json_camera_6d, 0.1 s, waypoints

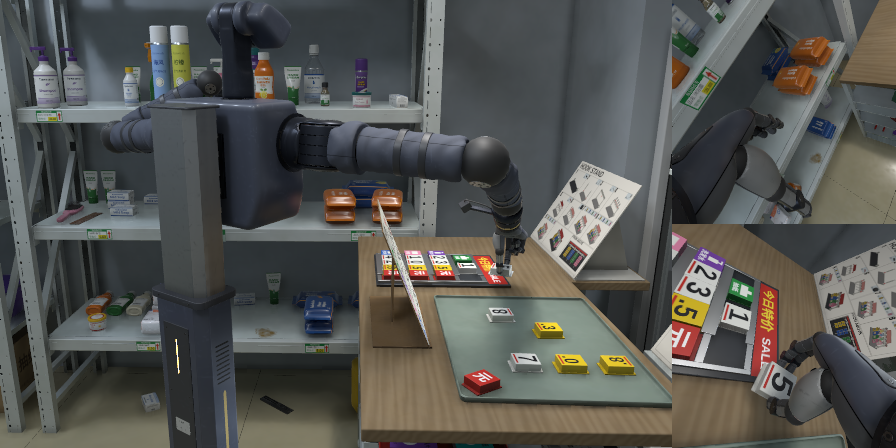R 430 108 1542, 0 97 26, 41 -23 88, 38, tips 15 19 124, 24 72 125, 6 73 125, -10 42 56, -22 42 51. L -287 -234 1820, 0 97 26, -58 21 -79, 96, tips 15 12 123, 21 -106 124, 4 -106 125, -12 -107 122, -28 -104 102. Base. Camera 571, 0 -97 -26
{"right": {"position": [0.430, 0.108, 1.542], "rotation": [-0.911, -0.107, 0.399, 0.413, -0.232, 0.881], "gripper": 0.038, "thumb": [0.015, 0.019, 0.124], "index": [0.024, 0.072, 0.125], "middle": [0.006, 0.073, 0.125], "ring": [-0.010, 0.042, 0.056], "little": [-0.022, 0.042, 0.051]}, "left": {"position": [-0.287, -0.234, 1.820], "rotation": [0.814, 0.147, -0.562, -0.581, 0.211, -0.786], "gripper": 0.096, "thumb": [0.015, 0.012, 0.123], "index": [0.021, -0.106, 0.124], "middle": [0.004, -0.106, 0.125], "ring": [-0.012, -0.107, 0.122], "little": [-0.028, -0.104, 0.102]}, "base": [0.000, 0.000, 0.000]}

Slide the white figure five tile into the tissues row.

{"right": {"position": [0.408, 0.102, 1.561], "rotation": [-0.960, -0.075, 0.272, 0.282, -0.248, 0.927], "gripper": 0.024, "thumb": [0.018, 0.048, 0.116], "index": [0.022, 0.057, 0.122], "middle": [0.006, 0.059, 0.121], "ring": [-0.010, 0.044, 0.055], "little": [-0.021, 0.042, 0.051]}, "left": {"position": [-0.287, -0.234, 1.820], "rotation": [0.814, 0.147, -0.563, -0.581, 0.211, -0.786], "gripper": 0.096, "thumb": [0.015, 0.012, 0.123], "index": [0.021, -0.106, 0.124], "middle": [0.004, -0.106, 0.125], "ring": [-0.012, -0.107, 0.122], "little": [-0.028, -0.104, 0.102]}, "base": [0.000, 0.000, 0.000]}
